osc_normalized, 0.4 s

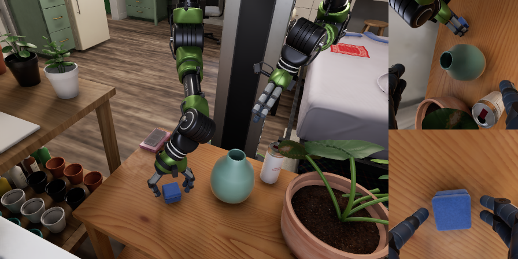R 516 -58 653, 0 0 -100, -67 74 0, 71, tips 0 -44 145, 12 45 147, -12 45 147. L 327 126 866, 66 -25 -71, -75 -9 -66, 126, tips 0 75 145, 12 -74 147, -12 -74 147. Camera 959 180 1265, -74 -29 -61, -39 92 4

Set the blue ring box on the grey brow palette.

[-0.001, 0.001, -0.037, 0.000, 0.000, 0.000, -0.19, 0.000, -0.016, 0.000, 0.000, 0.005, 0.000, 0.000, 0.005, 0.000, 0.000, 0.000, 0.000, 0.000, 0.000, 0.000, -1.00, 0.000, 0.000, 0.000, 0.000, 0.000, 0.000, 0.000, 0.000, 0.000]
